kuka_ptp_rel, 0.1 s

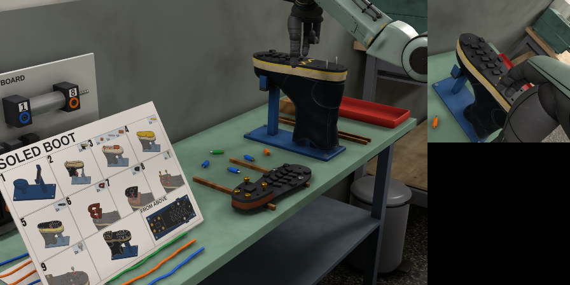R joints -45 36 87 -36 -102 55, 614 383 1096, 3 2 -100, 92 -40 2, 101, tips 19 -4 148, 31 116 150, 8 116 150, -14 49 80. Torso joints 762. Base. Camera -833 780 1453, 92 -11 -38, -12 -99 0

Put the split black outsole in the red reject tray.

PTP_REL {A1 1.93, A2 1.51, A3 -3.20, A4 -0.08, A5 0.52, A6 2.37}
